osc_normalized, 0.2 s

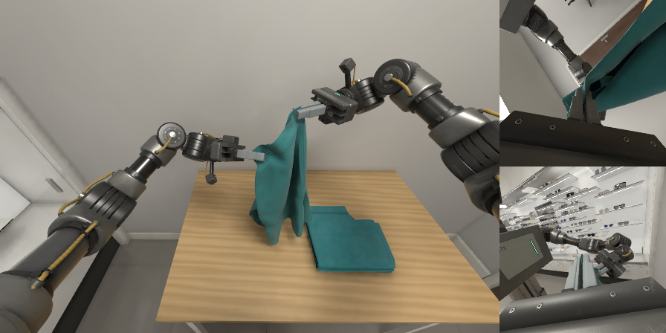R 563 -117 562, -41 91 -2, 91 41 0, 4. L 530 -29 455, -40 -91 15, 70 -40 -58, 4. Base. Head 0 42. Camera 134 0 777, 74 0 -67, 0 -100 0

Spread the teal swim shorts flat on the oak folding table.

[0.006, 0.024, -0.026, -0.027, 0.006, -0.054, 1.00, 0.019, 0.039, 0.098, 0.069, -0.119, 0.045, 0.91, 0.000, 0.000, 0.000, 0.000, 0.000]
